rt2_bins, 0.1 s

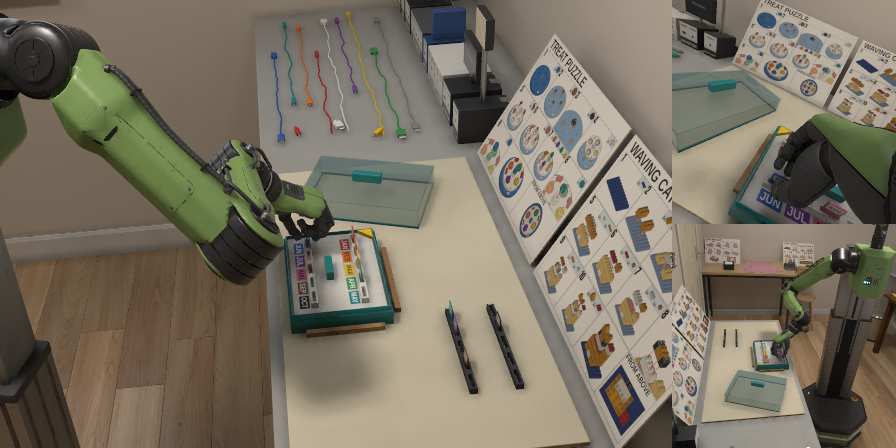R 348 -420 894, 22 2 -98, 30 -95 5, 15, tips 15 32 124, 24 61 125, 6 62 125, -10 40 66. Base. Camera -937 -745 1789, 81 17 -55, 17 -98 -5

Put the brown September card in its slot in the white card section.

0 128 128 134 127 127 128 215 128 128 128 128 129 128 128 128 128 128 128 128 128 128 128
